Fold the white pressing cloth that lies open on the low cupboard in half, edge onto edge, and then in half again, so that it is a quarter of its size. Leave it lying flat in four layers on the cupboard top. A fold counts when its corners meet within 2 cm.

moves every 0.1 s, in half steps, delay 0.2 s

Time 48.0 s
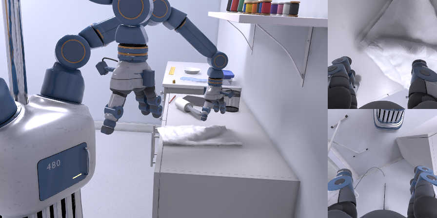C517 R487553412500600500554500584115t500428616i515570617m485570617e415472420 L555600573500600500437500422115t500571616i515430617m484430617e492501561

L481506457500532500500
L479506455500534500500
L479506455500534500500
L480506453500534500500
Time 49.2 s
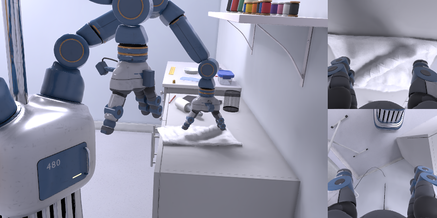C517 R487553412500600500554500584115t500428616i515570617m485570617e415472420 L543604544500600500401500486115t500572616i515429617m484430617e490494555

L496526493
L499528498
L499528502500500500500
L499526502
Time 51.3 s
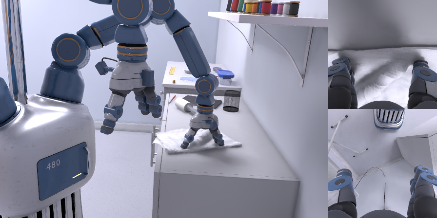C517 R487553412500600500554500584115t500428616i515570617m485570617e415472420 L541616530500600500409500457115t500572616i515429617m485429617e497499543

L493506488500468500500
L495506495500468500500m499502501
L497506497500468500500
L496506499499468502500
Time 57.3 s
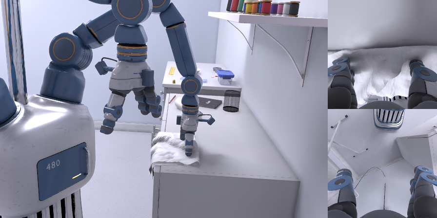C517 R487553412500600500554500584115t500428616i515570617m485570617e415472420 L530615526500600499499499400114t500565618i515429618m484429617e495493533

L537508487502496499500i500502500
L537508487m501502500
L535508485504498501500
L536508483504496501500
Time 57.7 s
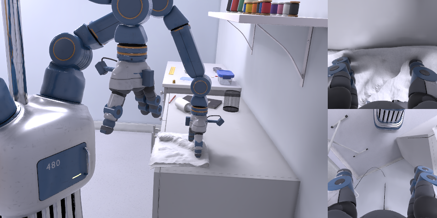C517 R487553412500600500554500584115t500428616i515570617m485570617e415472420 L538615524501600499500499400113t500565619i515430618m485429618e497496531

L533508480502496501500
L529508477502496501500i500499500
L530508475504494501500
L530508473504494499500t500498500i500499500
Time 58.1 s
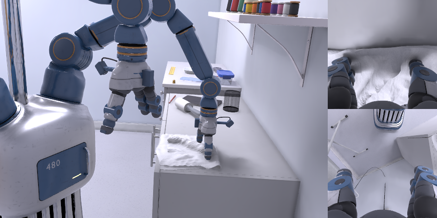C517 R487553412500600500554500584115t500428616i515570617m485570617e415472420 L545615520500600498502498400111t500564619i515431618m485430617e499500528

L527508476502494499500m499500500
L525508478t500499500m499499500
L520508481504496501500
L514508485
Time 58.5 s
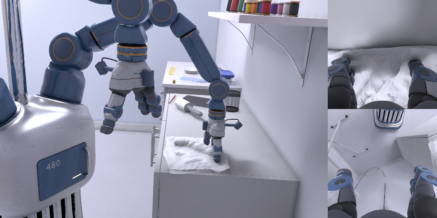C517 R487553412500600500554500584115t500428616i515570617m485570617e415472420 L551615515501600498506498400112t500564618i515429617m485430617e501504524

L508508494t500498501
L502508499
hold
Lt500497501
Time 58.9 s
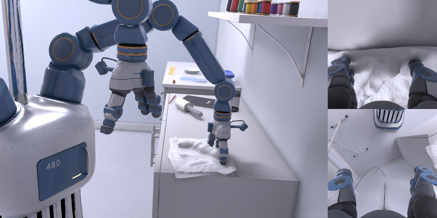C517 R487553412500600500554500584115t500428616i515570617m485570617e415472420 L554615512500600499507499400113t500564618i515429617m485429617e501505523

L500506500m500501500
L500498500i500501500
L499486502
L499474502
L498466499t500506498
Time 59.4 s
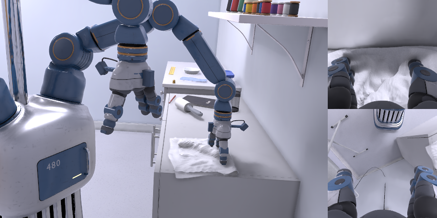C517 R487553412500600500554500584115t500428616i515570617m485570617e415472420 L554614513500600499507499400109t500562619i515430617m485430617e501504523

L496468501500502500500t500509497
L493472502500508500500t500507497i500503500m500503500
L488478507500516500500t500496498i500509500m500509500
L480482511500524500500t500491499i500512500m500512500
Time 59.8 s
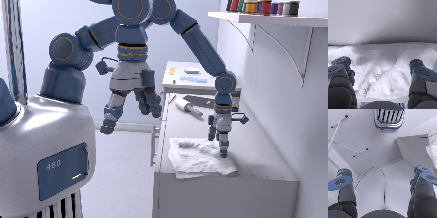C517 R487553412500600500554500584115t500428616i515570617m485570617e415472420 L554607513500600500505500400115t500568617i515431617m485431617e499499523

L475488514500532500500t500490499i500511500m500511500e491480526
L473492515500536500500t500491499i500511500m500511500
L472494517500536500500t500490500i500511500m500511500
L472494517500536500500t500489500i500511500m500511500
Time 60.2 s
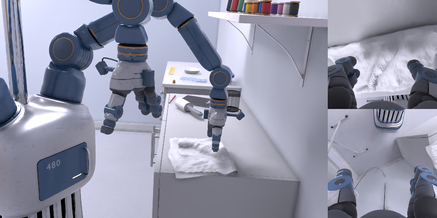C517 R487553412500600500554500584115t500428616i515570617m485570617e415472420 L549604515500600500482500402092t500558616i515443618m485443618e496494528

L473492515500536500500t500497500i500501500m500502500
L470492517500536500500t500489500i500508500m500508500
L470494517500536500500t500498500i500503500m500503500
L473494515500536500500t500494499i500505499m500505499
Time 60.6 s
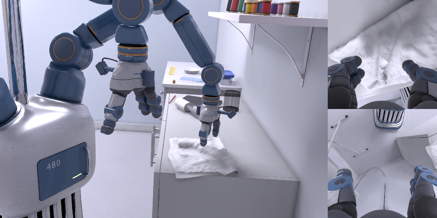C517 R487553412500600500554500584115t500428616i515570617m485570617e415472420 L542603519501600500455500411076t500550616i515451618m485451618e493490533

L475494516500534500500t500485497i500513498m500513498
L475494514499532502500t500500499i500500499m500500499
L478496511501526502500i500498500m500498500
L485498510502518501500m500494501
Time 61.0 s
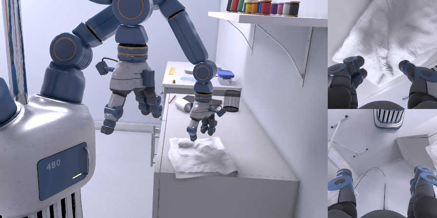C517 R487553412500600500554500584115t500428616i515570617m485570617e415472420 L537602522500600500433500426057t500539615i515460617m485460617e490487537

L493498504500510500500
hold
hold
hold
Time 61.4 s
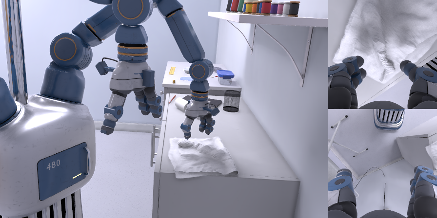C517 R487553412500600500554500584115t500428616i515570617m485570617e415472420 L535602523500600500427500432069t500546615i515455617m485455618e489486538

L492502492500488500500t500506500i500495500m500495499
L486504484500476500500t500509500i500491500m500491499
L483504479501470498500m500492500
L482506476502466499500
L478506473502464501500
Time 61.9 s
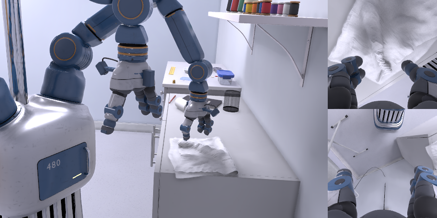C517 R487553412500600500554500584115t500428616i515570617m485570617e415472420 L533602521500600500435500424079t500552616i515450617m485450617e489485535

L478506473500462500500
L478508475500462500500
L478508473502464501500
L478506473502464501500
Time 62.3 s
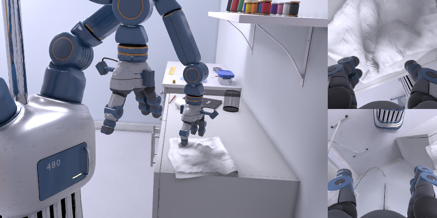C517 R487553412500600500554500584115t500428616i515570617m485570617e415472420 L528604515500600501460501409086t500555615i515447617m485446618e489484527

L480506474502464499500
L480506474501462498500
L478506473500462500500e495500474
L480506476502464501500e495500472
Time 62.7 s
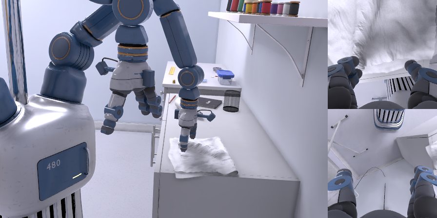C517 R487553412500600500554500584115t500428616i515570617m485570617e415472420 L524606509500600502487502401086t500555615i515446617m485446618e488484519

L480508474502464501500
L480508474500466500500
L482508476501468498500
L486512484501476498500
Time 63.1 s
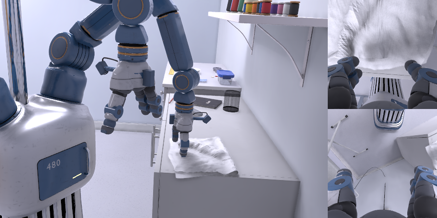C517 R487553412500600500554500584115t500428616i515570617m485570617e415472420 L520607503499600503515503401086t500555615i515446617m485446618e487484512

L491516489500484500500
L495518496
L498520499500498500500
L498520499
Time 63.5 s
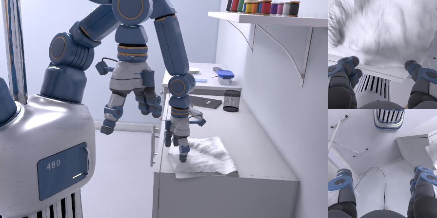C517 R487553412500600500554500584115t500428616i515570617m485570617e415472420 L517610500499600503531503405086t500555615i515446617m485446618e487486508

L498518499498500499500
L500514500
L500510500
hold
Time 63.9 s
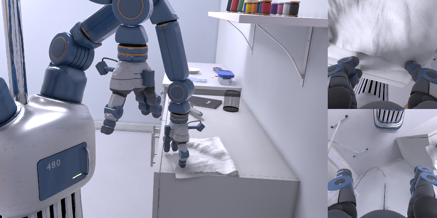C517 R487553412500600500554500584115t500428616i515570617m485570617e415472420 L517615499499600502532503405086t500555615i515446617m485446618e489489507

L499504502
Lt500501501
hold
Lt500502501i500498500m500498500
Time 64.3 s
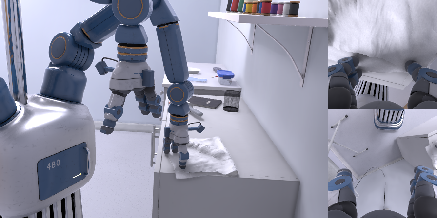C517 R487553412500600500554500584115t500428616i515570617m485570617e415472420 L517615499500600502532502405086t500555615i515446617m485446618e490489508

L499502498
L499504496502502501500t500503500i500497500m500497500
L499504496t500504500i500497500m500497500
L499502496504504501500t500505500i500497500m500497500
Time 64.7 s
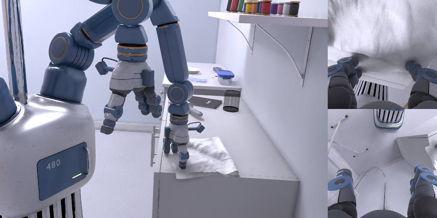C517 R487553412500600500554500584115t500428616i515570617m485570617e415472420 L517615499500600501532501405089t500557616i515445617m485445618e490489508

L500502494t500506500i500496500m500496500
L500504494502504501500t500505500
L499504496t500507499i500495500m500495499
L499502496501504502500m500496500
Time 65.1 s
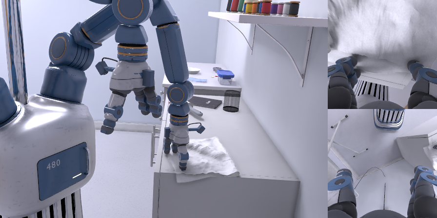C517 R487553412500600500554500584115t500428616i515570617m485570617e415472420 L517615498500600502530502405098t500562616i515442617m485441618e489489507

L499502496t500506499i500495500m500495500
L499502496504502501500t500505499i500496500
L497502495502502501500m500497500
L499502498502502501500m500499500
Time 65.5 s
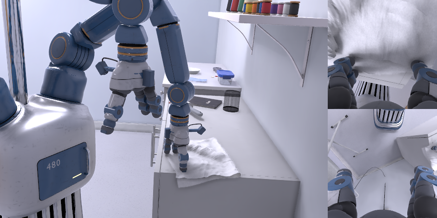C517 R487553412500600500554500584115t500428616i515570617m485570617e415472420 L517615497499600502528502404109t500569615i515437617m485436618e489490506

Lt500500501
Lt500498501
Lt500497502
Lt500496502
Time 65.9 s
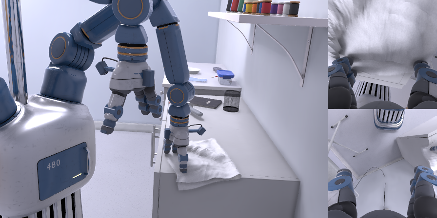C517 R487553412500600500554500584115t500428616i515570617m485570617e415472420 L517615497499600502527503404114t500572615i515435617m485434617e489490505

L498502499t500496502
Lt500495501
Lt500495501
Lt500495501
Lt500495501
hold
Lt500497501i500501500
L498502501502498501500t500495502i500504501m500503501
L498502499504496501500t500496500i500504500m500504500
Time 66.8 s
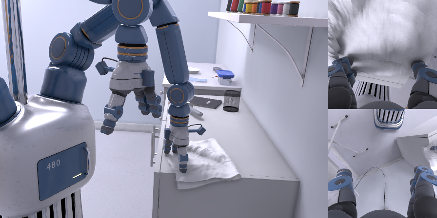C517 R487553412500600500554500584115t500428616i515570617m485570617e415472420 L517615496500600502527502404110t500567615i515435617m485434617e489490505

L498500499504494501500t500493502i500504501m500504501
L498500499504492501500t500499500i500500499m500500499
L499502498504492501500t500496500i500503499m500503499
L499502498504492501500t500493502i500504501m500504501
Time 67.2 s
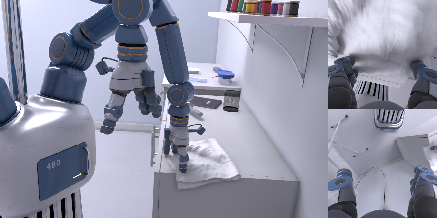C517 R487553412500600500554500584115t500428616i515570617m485570617e415472420 L517615496499600503530503405104t500564616i515439618m485438618e489489504

L497500497504492501500t500499500i500501500m500501500
L497500497504492501500t500495500i500505500m500504500
L499502498504494501500i500504499
L499502498504494501500t500496500
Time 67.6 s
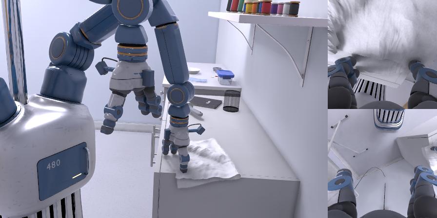C517 R487553412500600500554500584115t500428616i515570617m485570617e415472420 L516615495499600504536504407099t500562616i515441618m485440618e488489502

L498502499500496500500t500495500i500503500m500504500
L499504502498496499500t500496501i500503500m500502500
L499504502496498499500t500489501i500508500m500507500
L498504501494500498500t500496500i500501500m500502500
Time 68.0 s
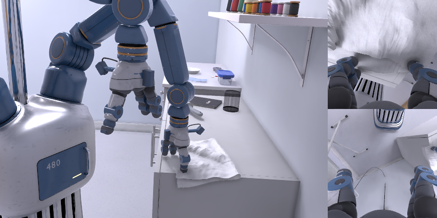C517 R487553412500600500554500584115t500428616i515570617m485570617e415472420 L516615494499600504539504408091t500559616i515445617m485444618e488490502

L498504501496500499500t500493500i500505500m500505500
L499504504498500499500t500491500i500507500m500507500
Lt500493500i500506500m500505500
hold
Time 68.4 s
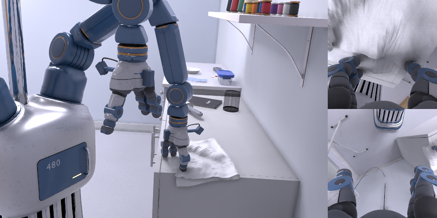C517 R487553412500600500554500584115t500428616i515570617m485570617e415472420 L516615494500600500540500408082t500553616i515450617m485448618e489489505

L500504500i500504500m500504500
hold
hold
hold
Lt500499500
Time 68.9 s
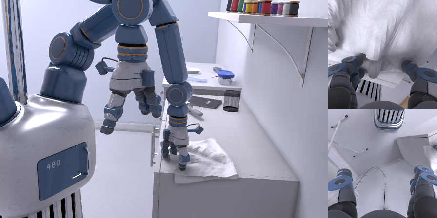C517 R487553412500600500554500584115t500428616i515570617m485570617e415472420 L516615494500600500540500408072t500549616i515455617m485452617e489489505

hold
Lt500500501i500500501m500501500
L499504502t500500501i500499500
L499504504500502500500t500505500i500493500m500496500
L498504506t500507500i500492500m500495500
L498504508i500491500m500494500
L498504508500502500500t500508499i500491500m500493500
L498504506i500490500m500492500
L498504506500502500500t500509499i500487499m500488499
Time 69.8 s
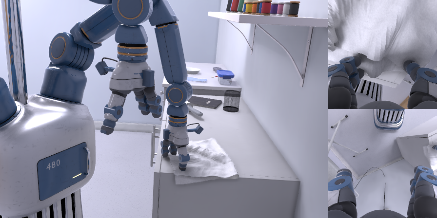C517 R487553412500600500554500584115t500428616i515570617m485570617e415472420 L516615495500600500539500408083t500554616i515449617m485449617e489489505

Lt500505500i500489499m500488499
Lt500502500i500491499m500490499
Lm500496499
Li500501500m500502500
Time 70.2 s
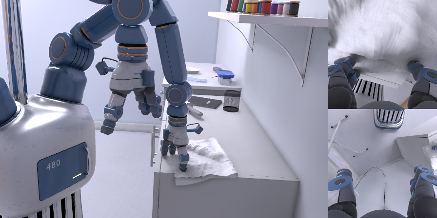C517 R487553412500600500554500584115t500428616i515570617m485570617e415472420 L516616496500600500537500407101t500562616i515437617m485438617e489489506

Lt500497501i500504501m500504501
Lt500493502i500508502m500506502
Lt500491502i500509502m500507502
Lt500493501
Li500505501m500504501
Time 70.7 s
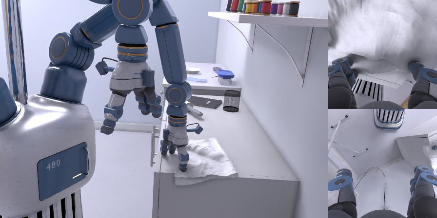C517 R487553412500600500554500584115t500428616i515570617m485570617e415472420 L516615496501600500537500407098t500559616i515437617m485439617e489489506

Lt500498500m500502500
Lt500500499i500502500
Lm500501500
Lt500501500
L499504502t500504501i500499500m500498500
L499502504500502500500t500510501i500493500m500492500
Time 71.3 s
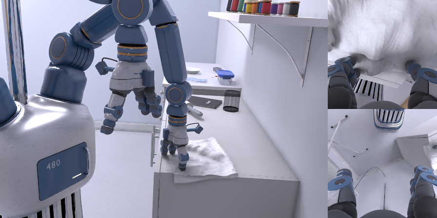C517 R487553412500600500554500584115t500428616i515570617m485570617e415472420 L516615496500600500538500407092t500556616i515441618m485442618e489489505

L498502506t500514500i500490500m500489500
L498504506498502499500i500493501m500492500
L498504506500504500500t500508498i500494500m500494499
L500502508t500506497
